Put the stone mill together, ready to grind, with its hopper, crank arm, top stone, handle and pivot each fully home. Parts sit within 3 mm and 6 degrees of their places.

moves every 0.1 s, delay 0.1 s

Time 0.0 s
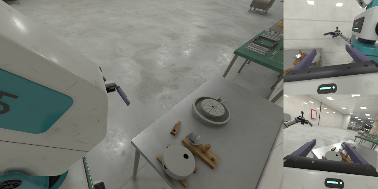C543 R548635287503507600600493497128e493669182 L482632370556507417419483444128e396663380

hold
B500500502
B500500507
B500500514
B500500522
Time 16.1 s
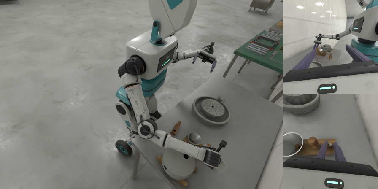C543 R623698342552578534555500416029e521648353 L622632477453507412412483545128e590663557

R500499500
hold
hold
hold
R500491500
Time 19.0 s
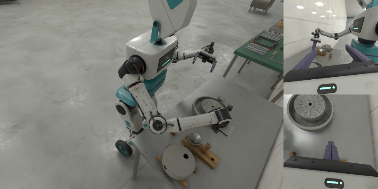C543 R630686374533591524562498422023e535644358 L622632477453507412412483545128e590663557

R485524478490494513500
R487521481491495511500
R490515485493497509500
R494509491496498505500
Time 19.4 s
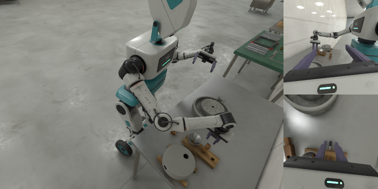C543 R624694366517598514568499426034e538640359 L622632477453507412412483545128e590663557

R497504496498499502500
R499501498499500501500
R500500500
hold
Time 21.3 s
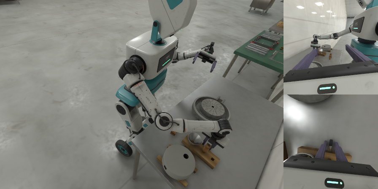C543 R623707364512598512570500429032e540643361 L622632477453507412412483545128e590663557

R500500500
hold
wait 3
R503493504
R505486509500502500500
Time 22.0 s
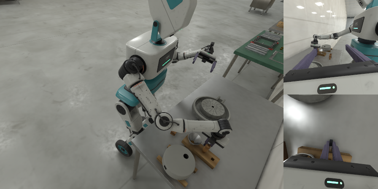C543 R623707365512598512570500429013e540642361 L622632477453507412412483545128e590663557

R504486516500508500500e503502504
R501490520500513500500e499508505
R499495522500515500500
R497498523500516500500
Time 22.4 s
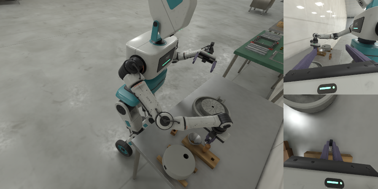C543 R624702372514598510560500420013e540645363 L622632477453507412412483545128e590663557

R497500524500517500500
R496500524501517500500
R496499523501516500500
R497499523500516501500
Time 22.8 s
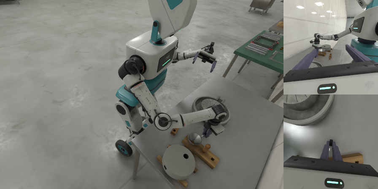C543 R623702383517598507537500407013e539649366 L622632477453507412412483545128e590663557

R497500523500517501500
R496500523500517500500
R496500521500515500500
R497502518500513500500
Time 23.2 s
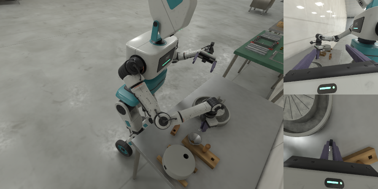C543 R622701392517598503515500401013e540652369 L622632477453507412412483545128e590663557

R498506513500510500500e502502504
R498510508500506500500
R499511504501503500500
R500512502500501500521
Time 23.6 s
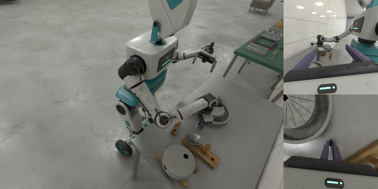C543 R621705398517598500499500400013e540654372 L622632477453507412412483545128e590663557

hold
R500502500500500500500
hold
hold
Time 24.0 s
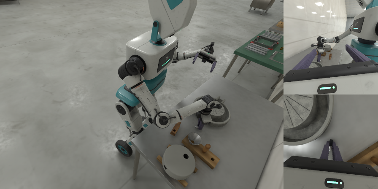C543 R621707398517598500498500400030e540655373 L622632477453507412412483545128e590663557

hold
hold
hold
R500490500 L501502495501499497500
R500480499 L502506490502498493500
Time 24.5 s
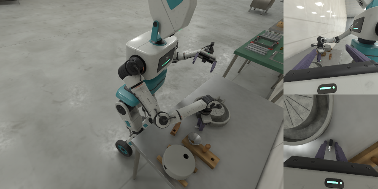C543 R621705398517598500498500400034e540654372 L622633476454508412412484544128e590663557

R496471495501497499500 L503509485502497489500
R491465490502495498500 L504511480503496486500
R485464482503493497500 L505513477504496484500
R479466475503491497510 L505513477505497484500
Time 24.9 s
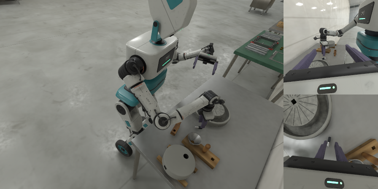C543 R617691394521598503505502400034e537650365 L623638468461521410408501540128e592664555

R476470471503491497500 L505513477505497484500
R474473469503491497532e468484466 L505514478505497483492
R472477467503491497500e463483466 L504514478506498483500
R470480465503491496540 L504514478507498484480
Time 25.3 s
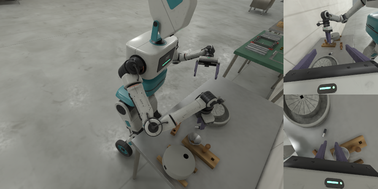C543 R605678380526596510520505402053e523644351 L625644457472537411410522538128e595663554

R470484465503492496535 L504513478506498484500
R470486464503492496535 L504513478506499484483
R469490463502491496500 L504514478507500484500
R468494463502491496520 L503514479508500484488
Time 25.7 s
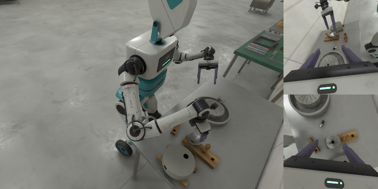C543 R591672364531594518533507406109e503641343 L627650447484551415418540540094e600661552

R468497463502492496500 L502514479508500485500
R469500463502492495500 L502514479508501485487
R469504463502492495500 L502514480508501485500
R469507463502492495500 L502514480509501485488
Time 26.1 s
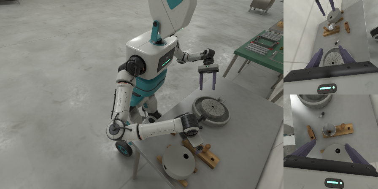C543 R576672348535590525545507411128e482636341 L628656438497563422429554546069e608658548

R469510463502492495500e467492503 L500515480509502485500
R469514464501492495500 L500515480510502486488
R470518465501492494500 L500515481510503487500
R472520466501492494500 L499515481510503487491
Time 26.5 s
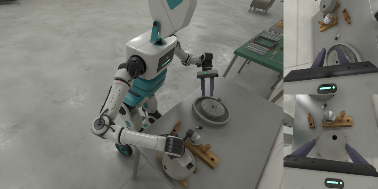C543 R562678332540586532557504418128e469632343 L628663429509573432444560557045e616657536

R473521469501492495500 L498515481511503487500
R476522472501493495500 L498515482511503487500
R482518478500495496500 L498515483512504487500
R488512487500497498500 L496515483512504488500
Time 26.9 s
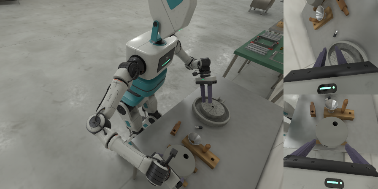C543 R552687320543582538565501424128e466632344 L626670421522580445460559570036e621656520

R494506494 L495515483512504489500
L495516483513504489500e510488465
R500501500500500500500 L494516483513505490500e512482465
L494515484513505490500e510482465
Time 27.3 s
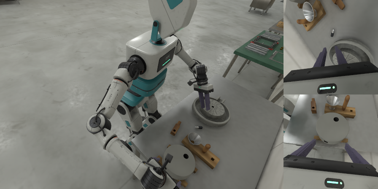C543 R550688319543582538566500425128e466633344 L624676414532584457473551582036e624654508

L492515485514505491500e507482463
L492515486514505491500e503481462
L491516486514505492500e500482463
L490516486514505492500e496482461
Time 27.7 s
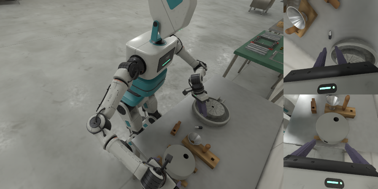C543 R550688319543582538566500425128e466633344 L620684406544586475488533594036e626644487

L490516487515504493500e493482460
L490516488515504494500e489483461
L489515489515505494500e487483464
L490513489513505495500e485484466
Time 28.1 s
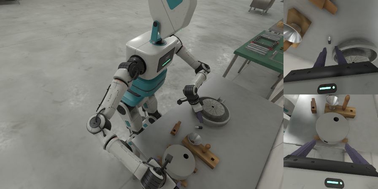C543 R550688319543582538566500425128e466633344 L616691401553585492497511599036e621636469

R500500500 L492509492510503497500e487488475
L495506495506502498500e491491484
L497503498503501499500e496493492
Le500494497
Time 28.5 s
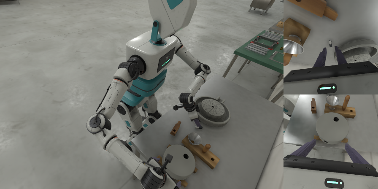C543 R550688319543582538566500425128e466633344 L614694399556583499501500600036e617631461

hold
Le502493499
L500501500
Le501492497
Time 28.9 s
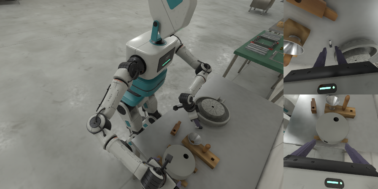C543 R550688319543582538566500425128e466633344 L614694398556583499501500600036e617629461

hold
hold
hold
hold
L501506500501501500500e500496499
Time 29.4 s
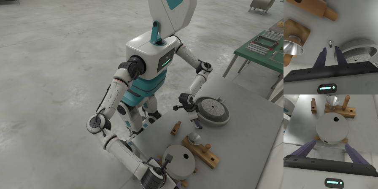C543 R550688319543582538566500425128e466633344 L613695398556583499501500600036e618627460

L503512500501502500500e501493499
L503515500500502500500e501497500
L503515500e501504503
L504514501
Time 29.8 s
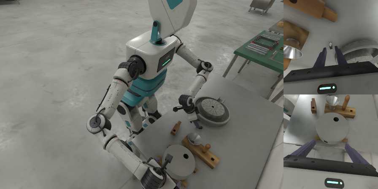C543 R550689319543582538566500425128e466633344 L614700398556583498503500600036e617627460

L503514500
L502513500
L502511500500501501500
hold
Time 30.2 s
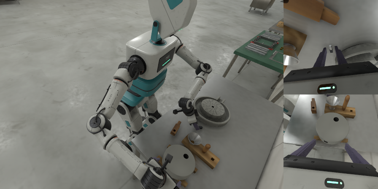C543 R550688319543582538566500425128e466633344 L616705398556583499503500600036e617629460

L500502500500500500500
hold
L500500500500500500464
hold
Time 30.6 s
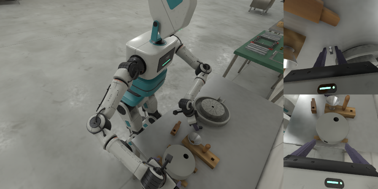C543 R550688319543582538566500425128e466633344 L616707398556583498504499600036e617629460

hold
hold
hold
hold
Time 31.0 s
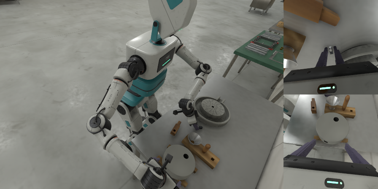C543 R550688319543582538566500425128e466633344 L616707398556583498504500600013e617629461

hold
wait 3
L500490500
L500481500
L500478500497499503500
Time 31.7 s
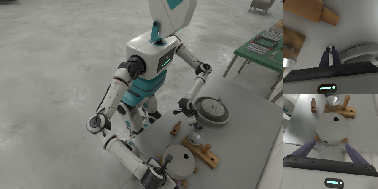C543 R550688319543582538566500425128e466633344 L616705398556583498504500600013e617628461

L501479501494498506500
L504480503491496509500
L505480505489495512500
L507480507489495513500
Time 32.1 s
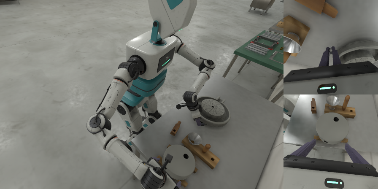C543 R550688319543582538566500425128e466633344 L617694399546588491499511599013e627623470

L509480509489495513500
L510482510490495513500
L511483511490495513500
L512485512491495514500
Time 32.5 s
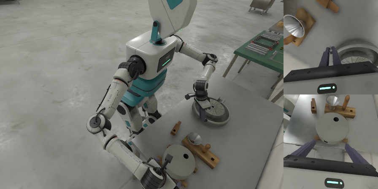C543 R550688319543582538566500425128e466633344 L620687403530593480489524596013e633622483

L513486513491495514500
L513487513492495515500
L513487514492495515500
L514488514493495515500
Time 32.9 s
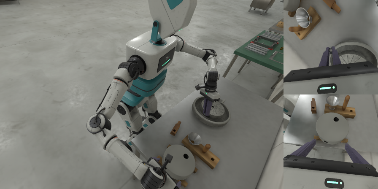C543 R550688319543582538566500425128e466633344 L627679409508594468473533590013e638622506

L514490515493495515500
L515492515494495515500
L515493516494495516500
L515493516494495516500
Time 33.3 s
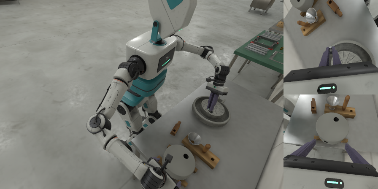C543 R550688319543582538566500425128e466633344 L633675416489590458458534584013e638624520

L515495516495496516500
L516497516496496517500
L516498517496496517500
L516500517497496516500
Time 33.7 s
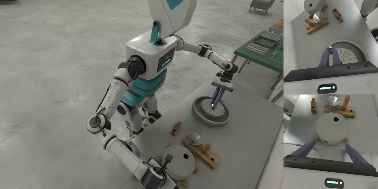C543 R550688319543582538566500425128e466633344 L640673423469581451445527579013e636626527

L515502517497497516500
L515504516498497517500
L515507516498497517500
L513508514498498516500
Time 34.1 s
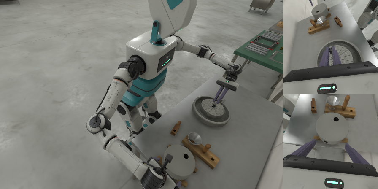C543 R550688319543582538566500425128e466633344 L647674429454571446436516575013e635629527

L511509513499498515500
L508507509500499511500
L505505505500499507500
L503503503
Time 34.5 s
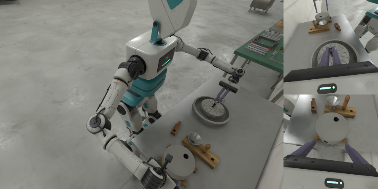C543 R550688319543582538566500425128e466633344 L652677435440557443432501573013e635633521

L501502501500500501500
hold
L500500500
hold
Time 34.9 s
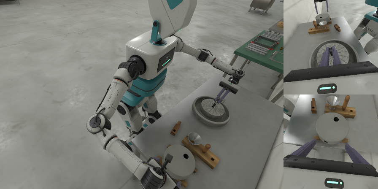C543 R550688319543582538566500425128e466633344 L653678435439556443432500573013e635633520

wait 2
L500504501
L501508502500500501500
L501510501
L500510500
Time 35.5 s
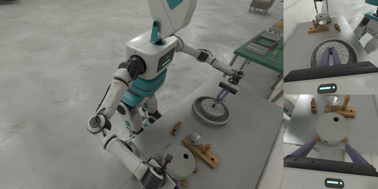C543 R550688319543582538566500425128e466633344 L653680436439555443432500573013e635633520

L499510500
L500511501
L500510500
L500510500
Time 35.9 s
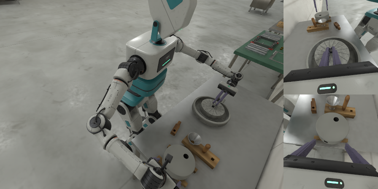C543 R550688319543582538566500425128e466633344 L653686436439555443432499573013e634636518

L500510501
L500510501
hold
L501503501501500499500
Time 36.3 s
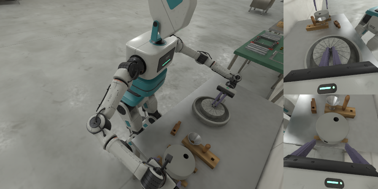C543 R550688319543582538566500425128e466633344 L653688436439555443432500573013e634637517

hold
hold
L501502500501500500529
hold
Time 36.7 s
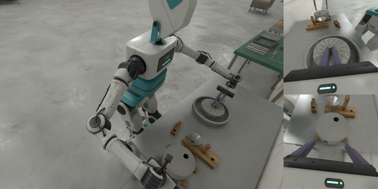C543 R550688319543582538566500425128e466633344 L653688436439555443432499573013e634637516

hold
hold
hold
hold
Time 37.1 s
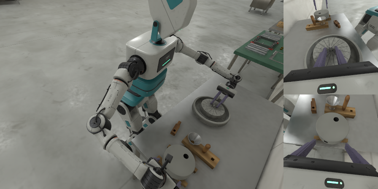C543 R550688319543582538566500425128e466633344 L653689436439555444432499573042e634637516

hold
hold
L502491503
L504483504
L502480502500499499500
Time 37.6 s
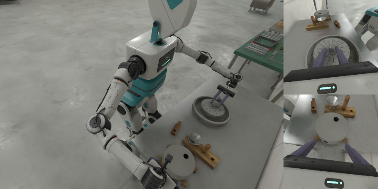C543 R550688319543582538566500425128e466633344 L654685437439556444432499573042e634635518

L499482497501498499500
L492485490501498499500
L484489482501498498500
L476493473502497498500
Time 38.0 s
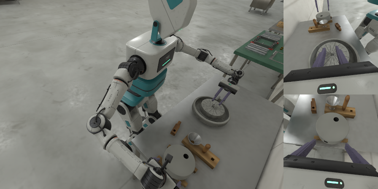C543 R550688319543582538566500425128e466633344 L651679434442558443430500571042e635633521

L471495467503496498513
L468497465503495498500
L467498464503495497533
L467499464503496497500
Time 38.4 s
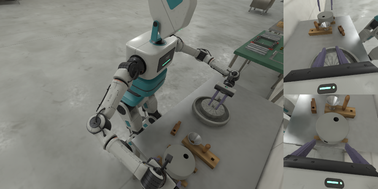C543 R550688319543582538566500425128e466633344 L638677420448563442425499567052e634634523

L468498463503496498532
L468498463503495498500
L467498464503495497520
L467499464503496497500e503494475
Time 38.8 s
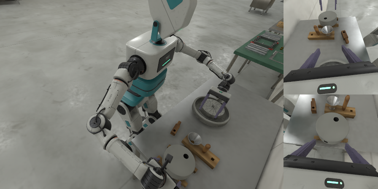C543 R550688319543582538566500425128e466633344 L621677401455568442420499561114e635634514

L467499464503496498514
L468498464503495498500
L468498464503495497500
L467499464503496497500
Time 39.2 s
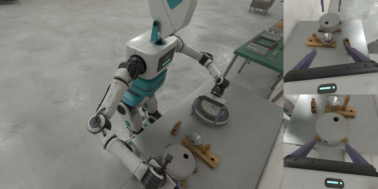C543 R550688319543582538566500425128e466633344 L606676385462573443417500555128e635631499

L467500464504496498500
L468501465504495498500
L468502465503495498500
L468505465503495498500
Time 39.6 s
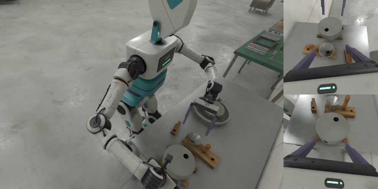C543 R550688319543582538566500425128e466633344 L591677370468577445413499549128e630628479

L469509467504495498500
L475516472503496498500
L481521479502497498500
L489521489502497499500
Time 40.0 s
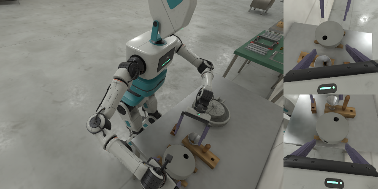C543 R550688319543582538566500425128e466633344 L579683357474581448410499544128e620629464

L496517496
L500510499500499500500
L500505500
L500502500
